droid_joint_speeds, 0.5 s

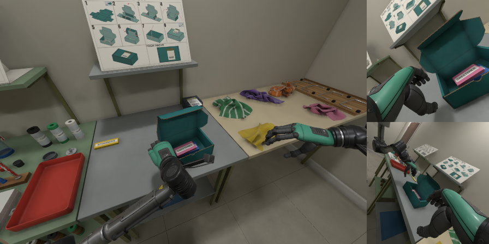R joints 22 82 -32 94 150 -62 -90, 429 -309 187, 16 46 -87, 26 83 48, 70, tips 15 4 124, 21 89 125, 4 89 125, -13 90 122, -27 92 108. L joints 14 18 -52 125 -42 -105 68, 406 99 127, 35 20 -92, -78 -48 -40, 59, tips 15 -10 124, 21 -84 125, 4 -84 125, -13 -84 121, -28 -89 109. Torso joints 352. Base. Head 4 38. Camera 100 6 560, 77 6 -64, 7 -100 0

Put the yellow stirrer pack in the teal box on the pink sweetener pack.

[-0.01, 0.01, 0.00, 0.00, 0.01, 0.00, -0.01, 0.27, 0.000, 0.000, 0.000, 0.000, 0.000, 0.000, 0.000, 0.000, 0.000, 0.000, 0.000, 0.000, 0.000, 0.000, 0.000, -0.31, 0.34, 0.92, 0.12, 0.86, 0.42, -0.35, 0.38, 0.000, 0.000, 0.000, 0.000, 0.000, 0.000, 0.000, 0.000, 0.000, 0.000, 0.000, 0.000, 0.000, 0.003, 0.001, 0.000, 0.000, 0.000, 0.000, 0.00, 0.00]
